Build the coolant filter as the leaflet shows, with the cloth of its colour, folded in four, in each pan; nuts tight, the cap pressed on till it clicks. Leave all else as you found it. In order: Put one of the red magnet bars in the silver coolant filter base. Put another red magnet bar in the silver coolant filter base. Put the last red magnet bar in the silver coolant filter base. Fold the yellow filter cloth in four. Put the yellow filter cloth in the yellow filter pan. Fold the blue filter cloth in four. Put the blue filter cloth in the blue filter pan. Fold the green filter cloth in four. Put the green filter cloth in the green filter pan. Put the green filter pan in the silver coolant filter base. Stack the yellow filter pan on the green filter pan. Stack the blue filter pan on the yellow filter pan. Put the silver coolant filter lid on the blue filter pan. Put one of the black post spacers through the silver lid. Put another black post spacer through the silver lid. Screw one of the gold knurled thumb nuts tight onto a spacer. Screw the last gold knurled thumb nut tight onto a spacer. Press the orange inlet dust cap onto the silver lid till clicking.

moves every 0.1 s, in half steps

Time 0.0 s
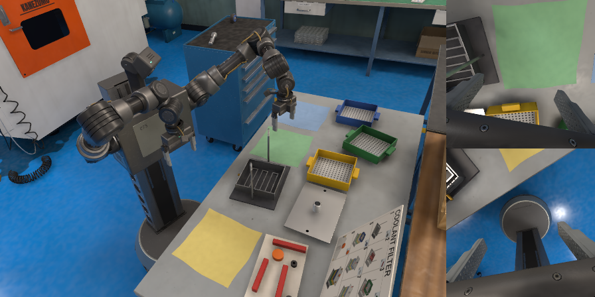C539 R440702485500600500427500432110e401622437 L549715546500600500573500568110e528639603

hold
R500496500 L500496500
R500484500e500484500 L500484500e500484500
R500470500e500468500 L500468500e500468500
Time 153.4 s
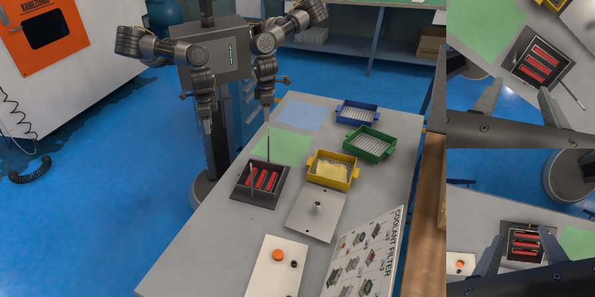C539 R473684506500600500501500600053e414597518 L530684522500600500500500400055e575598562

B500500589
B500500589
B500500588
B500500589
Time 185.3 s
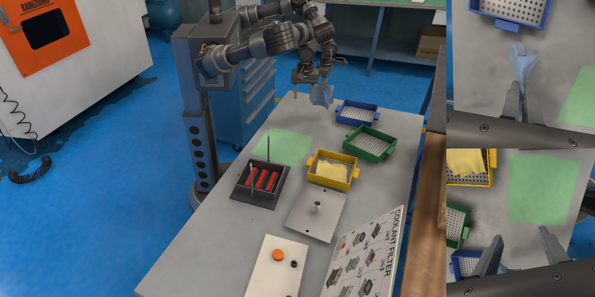C539 R572692561500600500402500520055e538603514 L611715619500600500451500413006e587621672

L536492486
L527496491
L515498493
hold
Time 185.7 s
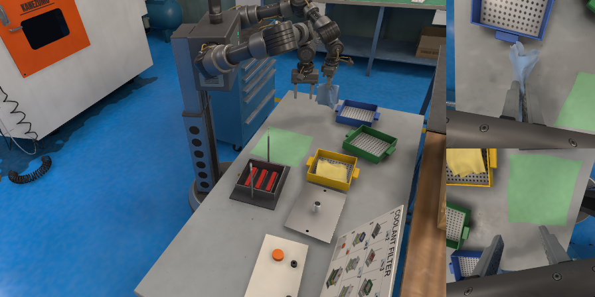C539 R572692561500600500402500520055e538603514 L616714617500600500451500413006e586622667

L500500500
hold
hold
L501500502
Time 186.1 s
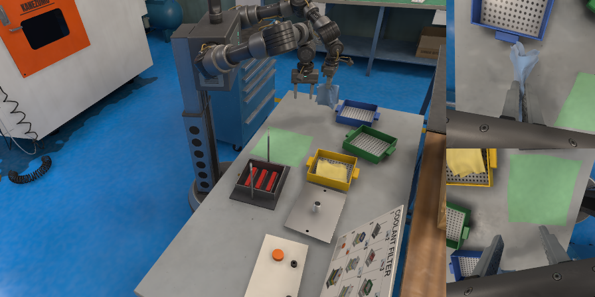C539 R572692561500600500402500520055e538603514 L616714617500600500451500413006e586622667

R499500498
L499500504 B500500498
R497500497 L499500504 B500500495
R494500494500502500500 L499500504 B500500493
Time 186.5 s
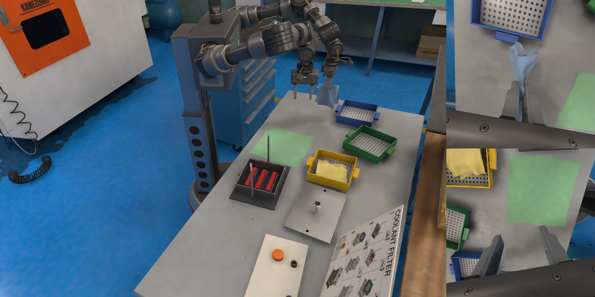C539 R571692560500600500402500521055e537603513 L616714617500600500450500414006e586622667

R493500492 L500498506500498500500 B500500492
R496500493 L501498510 B500500491
R496498495500502500500 L503500516500496500500 B500500489
R496498495 L502500518500496500500 B500500487
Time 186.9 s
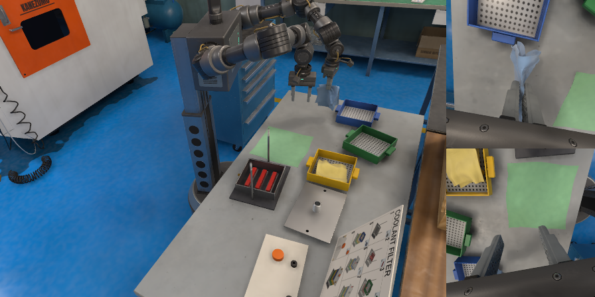C539 R568692556500600500403500525055e533603510 L616714615500600500449500414006e587621666

R494500496 L500500521500496500500 B500500486
R494500496500502500500 L501498523500496500500 B500500485
L502500527500494500500 B500500484
R497500497 L503500530500494500500 B500500482
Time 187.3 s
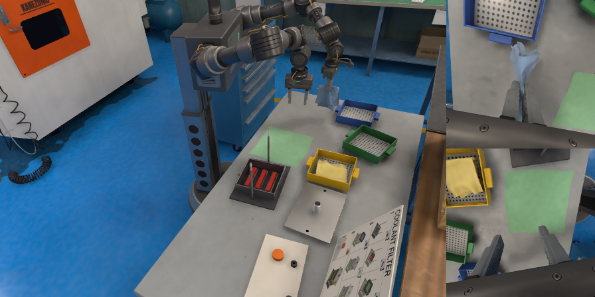C539 R563692550500600500405500531055e526603506 L616714613500600500449500414006e590621666

R497500497 L505500534500494500500 B500500481
R497500497500502500500 L505500534500494500500 B500500481
R497500497 L505500536500492500500e507490534 B500500480
R495500497 L505500541500492500500 B500500478
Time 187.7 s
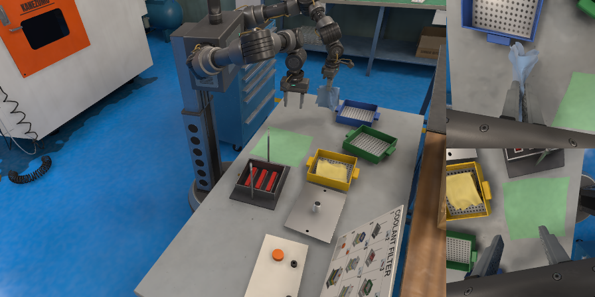C539 R558692544500600500407500537055e518603502 L616714612500600500448500415006e594620665

R495500497 L505498542500492500500 B500500477
R497500497 L505498542500492500500 B500500477
R497498497 L506498544500492500500 B500500477
R497498499500502500500 L507500546500492500500 B500500476
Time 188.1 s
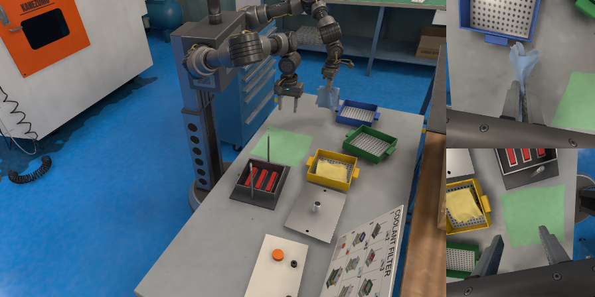C539 R550692537500600500410500543055e508603499 L615714611500600500447500415006e598619665

R497500499 L507500548500492500500 B500500475
L508500550500490500500 B500500474
R497500499 L506500551501490502500 B500500474
L506500551503490501500 B500500475
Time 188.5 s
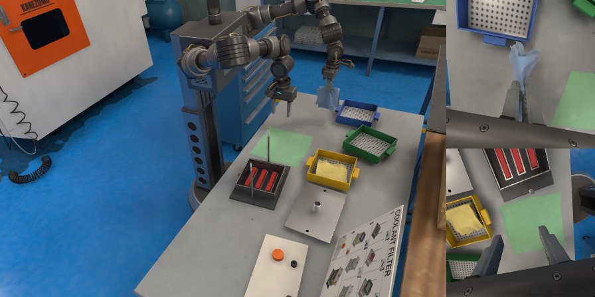C539 R542692531500600500414500551055e498603496 L615714610500600500446500416006e602619665

L506500553502490499500 B500500475
L508500552500490500500 B500500475
L508498552500490500500 B500500475
R500500500 L508498550500490500500 B500500475
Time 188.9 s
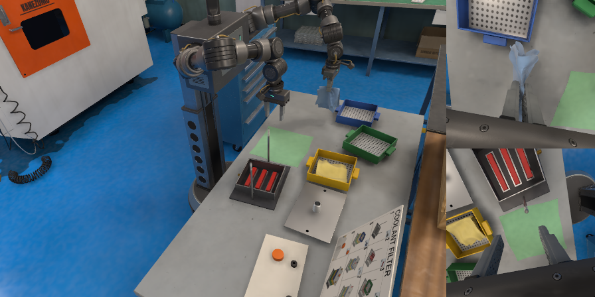C539 R535692526500600500418500557055e488603494 L615714610500600500446500416006e606619665

L506500551500490500500 B500500475
L506500551500490500500 B500500475
R500500500 L508500550500490500500e505496547 B500500477
R503500501 L508500552500490500500e502492546 B500500477
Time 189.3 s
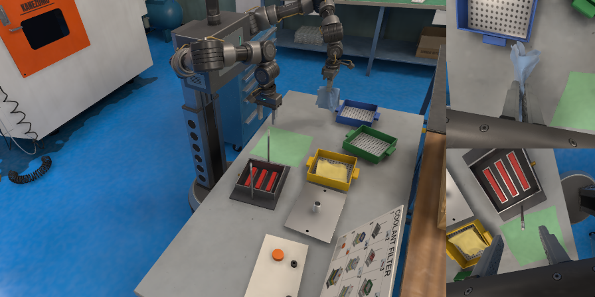C539 R528692522500600500421500562055e477603493 L615714610500600500447500416006e610618665

R503500503 L508500550500492500500e503498543 B500500478
R503498503 L507498546500492500500e504500545 B500500478
R503498501500498500500 L506500544500492500500 B500500480
R503500501 L506500544502492499500 B500500481
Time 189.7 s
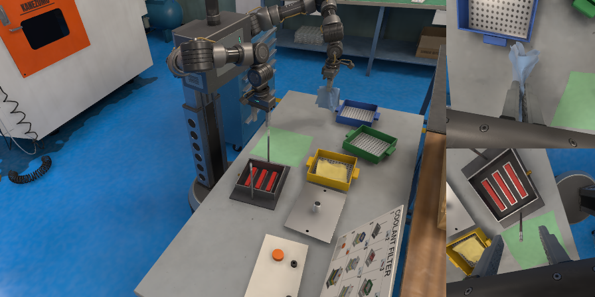C539 R521691518500600500425500567055e469603493 L615714611500600500446500416006e613618666

R503500503 L506500544502492499500 B500500482
R505500503 L507500540500492500500 B500500483
L506500538501492502500 B500500484
R505500503500498500500 L505498534501492502500 B500500485
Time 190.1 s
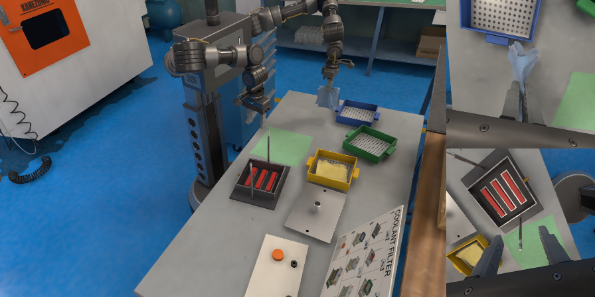C539 R516692516500600500429500570055e463603493 L616714611500600500447500415006e615619667

R505500503 L503498530500494500500 B500500487
R505500503 L503500530500494500500 B500500489
R505500503500498500500 L503500528500496500500 B500500490
R506500504 L504500526500496500500 B500500491
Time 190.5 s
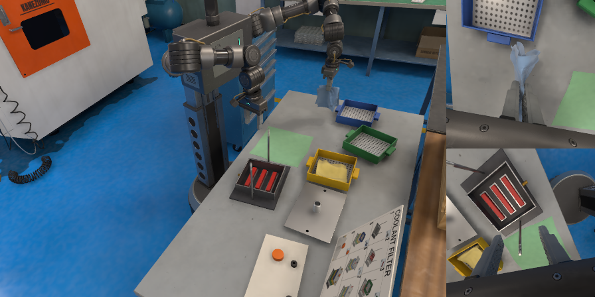C539 R513692515500600500430500571055e459603494 L615714613500600500447500415006e617619668

R505498503 L505500522500496500500 B500500493
R507498502 L502500518500496500500 B500500495
R507500502500498500500 L500500515 B500500496
R505500503 L502500512500498500500
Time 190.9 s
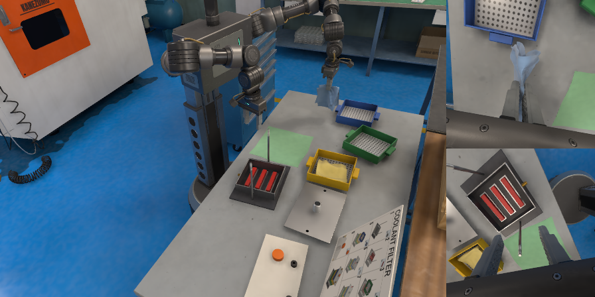C539 R513692515500600500430500572055e458603494 L616714614500600500448500414006e617620670

R505500503 L501500510500498500500
R505500503500498500500 L501500508500498500500
R505500503 L501500508
L501498504
